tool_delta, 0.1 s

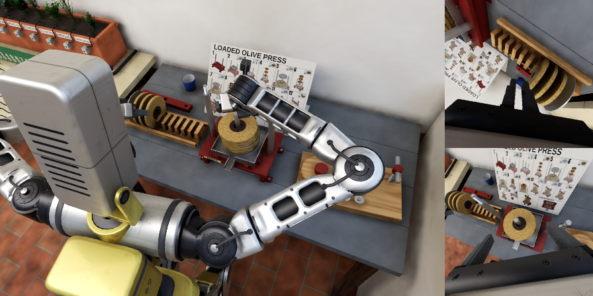R -10 656 624, -6 82 57, 99 0 10, 110. L -378 823 781, 52 68 52, -86 41 31, 14. Base. Camera 999, -8 81 59, 100 9 0

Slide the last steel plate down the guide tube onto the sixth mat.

R500500500 L485541494488502514500 B500500500
